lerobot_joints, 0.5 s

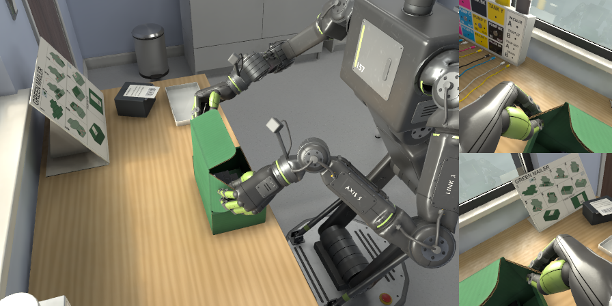R joints 26 39 -38 125 9 -74 117, 518 -142 980, 51 61 -61, 72 -69 -9, 0, tips 15 36 125, 22 48 125, 4 50 125, -14 49 122, -28 49 109. L joints 22 31 -30 123 10 -74 104, 523 127 979, 47 -63 -62, -76 -65 8, 0, tips 15 -39 124, 21 -51 126, 5 -53 124, -13 -52 122, -28 -50 109. Torso joints 455. Base. Camera 684 717 1641, -21 -72 -66, -96 29 -1
{"right_j1.pos": 26.3, "right_j2.pos": 38.9, "right_j3.pos": -38.0, "right_j4.pos": 124.8, "right_j5.pos": 8.9, "right_j6.pos": -74.2, "right_j7.pos": 116.6, "right_grip.pos": 0, "right_thumb_x.pos": 15.0, "right_thumb_y.pos": 35.8, "right_thumb_z.pos": 124.7, "right_index_x.pos": 21.6, "right_index_y.pos": 48.3, "right_index_z.pos": 124.9, "right_middle_x.pos": 4.3, "right_middle_y.pos": 49.6, "right_middle_z.pos": 125.0, "right_ring_x.pos": -13.5, "right_ring_y.pos": 48.8, "right_ring_z.pos": 122.1, "right_little_x.pos": -27.6, "right_little_y.pos": 48.8, "right_little_z.pos": 109.3, "left_j1.pos": 22.0, "left_j2.pos": 30.6, "left_j3.pos": -30.0, "left_j4.pos": 123.0, "left_j5.pos": 9.6, "left_j6.pos": -73.9, "left_j7.pos": 103.8, "left_grip.pos": 0, "left_thumb_x.pos": 14.7, "left_thumb_y.pos": -38.5, "left_thumb_z.pos": 124.4, "left_index_x.pos": 20.7, "left_index_y.pos": -51.4, "left_index_z.pos": 125.6, "left_middle_x.pos": 4.5, "left_middle_y.pos": -52.6, "left_middle_z.pos": 124.4, "left_ring_x.pos": -12.7, "left_ring_y.pos": -51.6, "left_ring_z.pos": 122.0, "left_little_x.pos": -27.9, "left_little_y.pos": -49.8, "left_little_z.pos": 108.8, "t1.pos": 454.5, "forward.pos": 0.0, "left.pos": 0.0, "turn_left.pos": 0.0}

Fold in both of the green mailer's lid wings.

{"right_j1.pos": 26.1, "right_j2.pos": 21.2, "right_j3.pos": -40.0, "right_j4.pos": 124.2, "right_j5.pos": -7.1, "right_j6.pos": -99.2, "right_j7.pos": 132.2, "right_grip.pos": 0, "right_thumb_x.pos": 16.4, "right_thumb_y.pos": 56.5, "right_thumb_z.pos": 117.2, "right_index_x.pos": 20.6, "right_index_y.pos": 42.1, "right_index_z.pos": 122.9, "right_middle_x.pos": 4.4, "right_middle_y.pos": 47.0, "right_middle_z.pos": 123.8, "right_ring_x.pos": -12.0, "right_ring_y.pos": 44.1, "right_ring_z.pos": 120.2, "right_little_x.pos": -27.7, "right_little_y.pos": 48.7, "right_little_z.pos": 109.3, "left_j1.pos": 22.5, "left_j2.pos": 14.2, "left_j3.pos": -34.0, "left_j4.pos": 123.3, "left_j5.pos": -10.3, "left_j6.pos": -96.8, "left_j7.pos": 121.2, "left_grip.pos": 0, "left_thumb_x.pos": 17.0, "left_thumb_y.pos": -57.0, "left_thumb_z.pos": 117.4, "left_index_x.pos": 19.7, "left_index_y.pos": -42.4, "left_index_z.pos": 121.6, "left_middle_x.pos": 4.6, "left_middle_y.pos": -50.8, "left_middle_z.pos": 123.7, "left_ring_x.pos": -11.9, "left_ring_y.pos": -47.0, "left_ring_z.pos": 120.1, "left_little_x.pos": -27.7, "left_little_y.pos": -50.5, "left_little_z.pos": 108.6, "t1.pos": 454.3, "forward.pos": -0.1, "left.pos": 0.2, "turn_left.pos": 0.0}
